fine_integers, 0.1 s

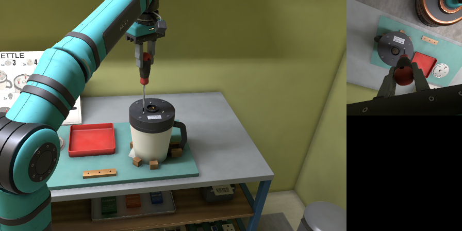R 376 -475 400, 0 0 -100, -16 99 0, 31. Base. Camera -412 10 811, 67 -51 -54, -57 -82 7
37635,-47468,40010,-2556,31282,-49,3097,0,0,0

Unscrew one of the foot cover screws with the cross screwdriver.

37674,-47310,40074,6714,30686,-39,2168,2,-8,-1
